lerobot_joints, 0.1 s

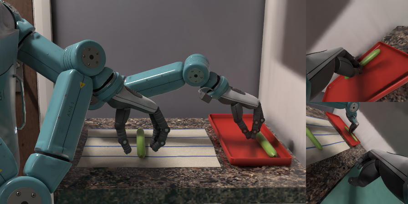R joints 37 11 -30 134 13 -113 26, 442 -96 169, 6 2 -100, 96 26 7, 41, tips 15 19 124, 21 75 125, 4 74 125. L joints 58 -4 -13 60 -6 -61 17, 729 143 110, 22 0 -97, -97 -3 -22, 0, tips 15 -42 124, 22 -52 126, 4 -53 124. Torso joints 287. Base. Camera 435 -1015 518, 3 96 -27, 100 -3 1
{"right_j1.pos": 36.9, "right_j2.pos": 10.8, "right_j3.pos": -30.3, "right_j4.pos": 133.9, "right_j5.pos": 12.8, "right_j6.pos": -113.1, "right_j7.pos": 26.4, "right_grip.pos": 42, "right_thumb_x.pos": 14.9, "right_thumb_y.pos": 18.8, "right_thumb_z.pos": 124.2, "right_index_x.pos": 21.1, "right_index_y.pos": 74.7, "right_index_z.pos": 125.4, "right_middle_x.pos": 4.2, "right_middle_y.pos": 74.5, "right_middle_z.pos": 124.9, "left_j1.pos": 57.7, "left_j2.pos": -3.9, "left_j3.pos": -12.5, "left_j4.pos": 60.2, "left_j5.pos": -5.9, "left_j6.pos": -61.0, "left_j7.pos": 16.7, "left_grip.pos": 0, "left_thumb_x.pos": 14.6, "left_thumb_y.pos": -42.5, "left_thumb_z.pos": 124.1, "left_index_x.pos": 22.0, "left_index_y.pos": -51.7, "left_index_z.pos": 126.0, "left_middle_x.pos": 3.9, "left_middle_y.pos": -52.9, "left_middle_z.pos": 124.5, "t1.pos": 286.8, "forward.pos": 0.0, "left.pos": 0.0, "turn_left.pos": 0.0}

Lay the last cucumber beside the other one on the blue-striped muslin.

{"right_j1.pos": 36.9, "right_j2.pos": 10.9, "right_j3.pos": -30.3, "right_j4.pos": 133.9, "right_j5.pos": 12.9, "right_j6.pos": -113.0, "right_j7.pos": 26.4, "right_grip.pos": 43, "right_thumb_x.pos": 14.7, "right_thumb_y.pos": 19.1, "right_thumb_z.pos": 123.9, "right_index_x.pos": 21.0, "right_index_y.pos": 75.0, "right_index_z.pos": 125.0, "right_middle_x.pos": 4.2, "right_middle_y.pos": 75.4, "right_middle_z.pos": 125.2, "left_j1.pos": 58.3, "left_j2.pos": -3.9, "left_j3.pos": -12.5, "left_j4.pos": 59.1, "left_j5.pos": -5.9, "left_j6.pos": -60.5, "left_j7.pos": 16.8, "left_grip.pos": 1, "left_thumb_x.pos": 14.6, "left_thumb_y.pos": -44.4, "left_thumb_z.pos": 123.1, "left_index_x.pos": 21.0, "left_index_y.pos": -49.7, "left_index_z.pos": 125.0, "left_middle_x.pos": 3.9, "left_middle_y.pos": -53.9, "left_middle_z.pos": 124.4, "t1.pos": 286.8, "forward.pos": 0.0, "left.pos": 0.0, "turn_left.pos": 0.0}
